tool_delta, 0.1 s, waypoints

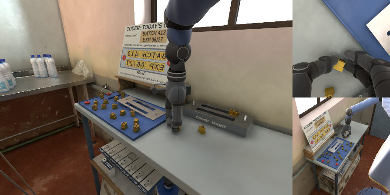R 99 296 479, 1 100 7, 2 -7 100, 12, tips 0 -18 176, 15 15 177, -15 17 178. Base. Camera 320, -1 36 93, 100 2 0

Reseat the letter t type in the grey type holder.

R500500500500500499488t500508497i500495498m500494498 B500500500
